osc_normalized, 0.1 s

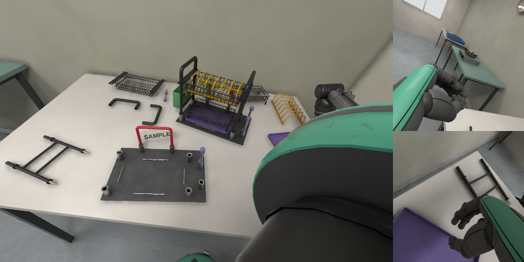R 122 -732 72, 15 -12 -98, -87 46 -19, 20, tips 15 30 124, 24 64 125, 6 64 125, -10 40 66, -22 39 60. L 505 297 306, 82 -43 -37, -52 -83 -19, 0, tips 16 -45 121, 24 -54 125, 6 -52 124, -9 -40 58, -21 -37 54. Base. Head -40 40. Camera 112 -55 555, 51 -49 -70, -64 -77 7

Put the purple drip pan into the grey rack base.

[0.000, 0.000, 0.000, 0.000, 0.000, 0.000, 0.59, 0.000, 0.000, 0.000, 0.000, 0.000, 0.000, 0.000, 0.000, 0.000, 0.000, 0.000, 0.000, 0.000, 0.000, 0.000, 0.000, 0.000, 0.000, 0.000, 0.000, 0.000, 1.00, 0.000, 0.000, 0.000, 0.000, 0.000, 0.000, 0.000, 0.000, 0.000, 0.000, 0.000, 0.000, 0.000, 0.000, 0.000, 0.000, 0.000, 0.000, 0.000, 0.000]
